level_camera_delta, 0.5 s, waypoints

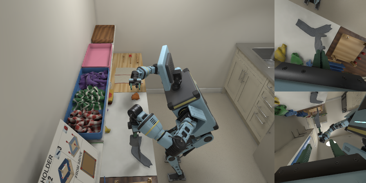R 1 1077 1405, 4 -1 -100, 100 0 4, 60. L 2 1044 863, 0 100 0, 22 0 -98, 4. Base. Camera 1348, 1 62 78, 100 -2 0

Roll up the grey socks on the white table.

R500500500500499500499 L500501500500500500502 B500500500
